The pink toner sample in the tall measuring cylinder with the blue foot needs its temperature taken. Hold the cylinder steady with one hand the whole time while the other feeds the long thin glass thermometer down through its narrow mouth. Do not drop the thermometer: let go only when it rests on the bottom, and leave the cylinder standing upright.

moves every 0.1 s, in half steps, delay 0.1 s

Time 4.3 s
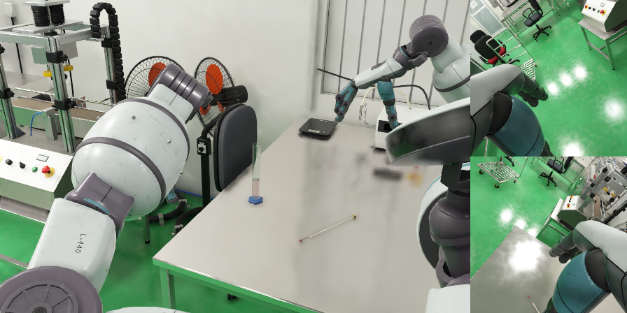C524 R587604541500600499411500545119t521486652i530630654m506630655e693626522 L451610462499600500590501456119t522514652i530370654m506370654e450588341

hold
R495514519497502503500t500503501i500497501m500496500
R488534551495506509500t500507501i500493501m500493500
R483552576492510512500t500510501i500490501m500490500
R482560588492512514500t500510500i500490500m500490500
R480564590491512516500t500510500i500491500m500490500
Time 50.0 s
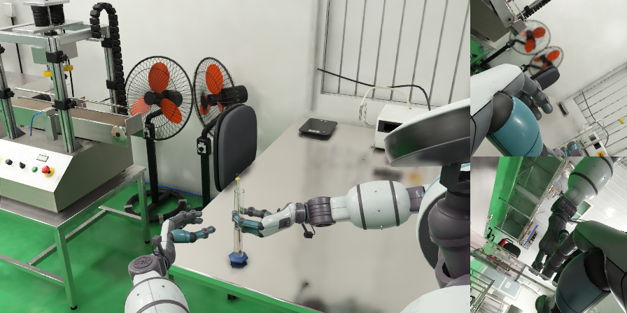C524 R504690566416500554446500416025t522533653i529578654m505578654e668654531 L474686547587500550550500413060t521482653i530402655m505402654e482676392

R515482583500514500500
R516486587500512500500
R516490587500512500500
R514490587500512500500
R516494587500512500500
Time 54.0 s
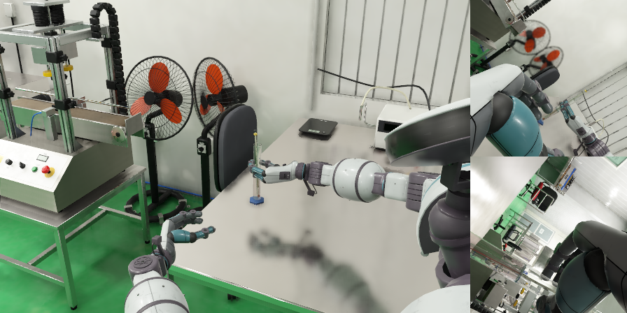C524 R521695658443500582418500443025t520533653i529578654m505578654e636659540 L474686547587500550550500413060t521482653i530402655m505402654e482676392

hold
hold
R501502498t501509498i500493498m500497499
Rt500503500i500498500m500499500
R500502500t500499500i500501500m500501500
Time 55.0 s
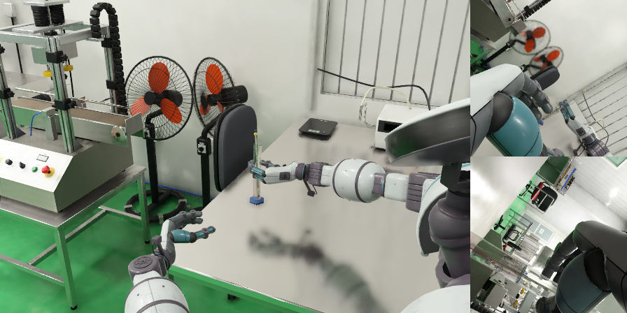C524 R521695658443500582418500443030t520530653i529580655m505581655e636659540 L474686547587500550550500413060t521482653i530402655m505402654e482676392

Rt501491500i500511500m500511500
Rt501490500i500512500m500512500
Rt500491500i500511500m501510500
Rt500495500
Rt500499500
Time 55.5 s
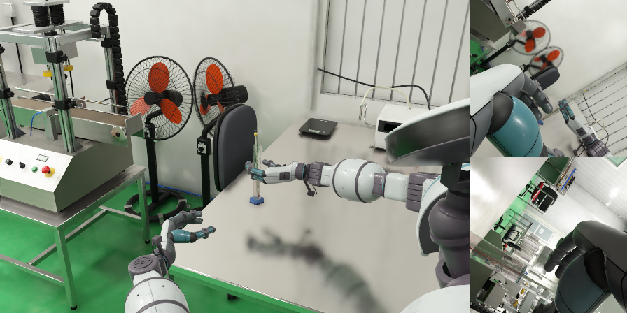C524 R521695658443500582418500443060t521517653i529597655m506597655e636659540 L474686547587500550550500413060t521482653i530402655m505402654e482676392

Rm500501500
hold
hold
hold
hold
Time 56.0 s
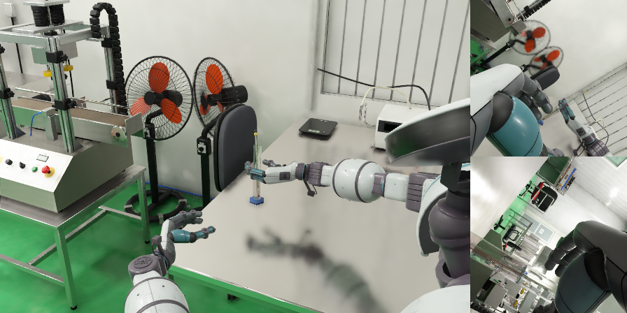C524 R521695658443500582418500443060t521518653i529598655m506598655e636659540 L474686547587500550550500413060t521482653i530402655m505402654e482676392

R501500498
R510500486
R518498472
R530496458e564480492
R534492451
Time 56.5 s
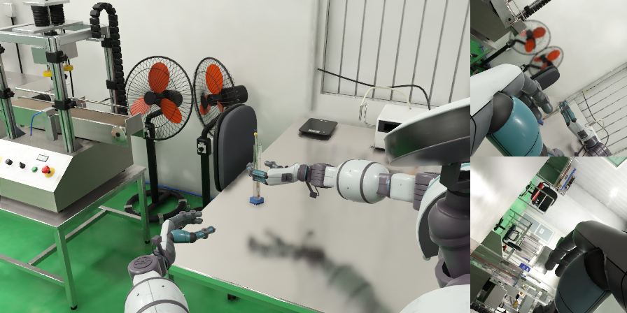C524 R524695652444500583417500444060t521518653i529598655m506598655e645658539 L474686547587500550550500413060t521482653i530402655m505402654e482676392

R534492449
R532490451500498500500
R529486454
R528486456
R528484456
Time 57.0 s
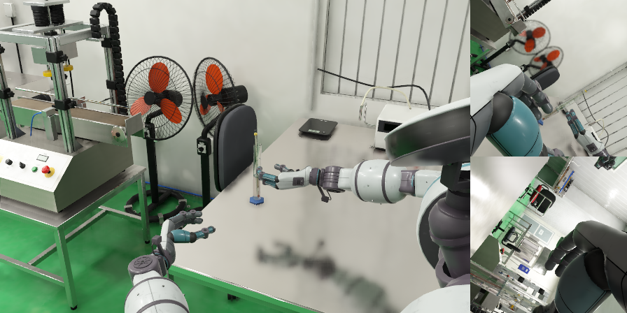C524 R533692640443500583417500443060t521518653i529598655m506598655e662652535 L474686547587500549549500413060t521482653i530402655m505402654e482676392

R528480456e552494477
R522482466e542504476
R512490485e520506487
R502496499e503504497
hold
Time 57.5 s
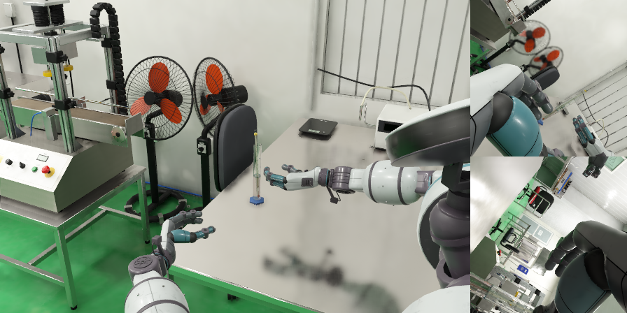C524 R538688633443500582418500443060t521518653i529598655m506598655e670651531 L474686547587500550550500413060t521482653i530402655m505402654e482676392

hold
hold
hold
hold
R500502500
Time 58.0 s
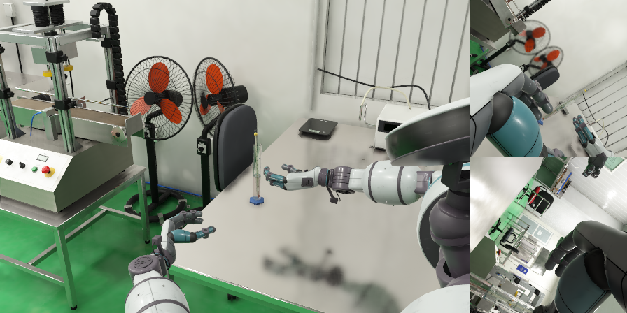C524 R538688633443500582418500443060t521518653i529598655m506598655e670651531 L474686547587500549549500413060t521482653i530402655m505402654e482676392

hold
R500500500
hold
hold
hold
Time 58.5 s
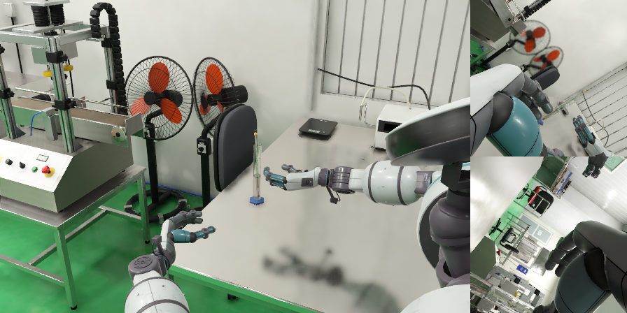C524 R538689633443500582418500443060t521518653i529598655m506598655e670651531 L474686547587500550550500413060t521482653i530402655m505402654e482676392

hold
hold
hold
hold
hold
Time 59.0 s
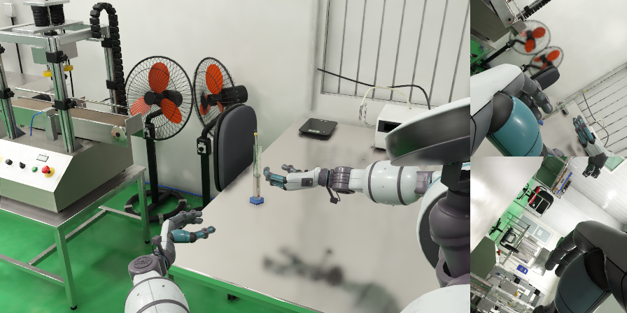C524 R538689633443500582418500443060t521518653i529598655m506598655e670651531 L474686547587500550550500413060t521482653i530402655m505402654e482676392

done
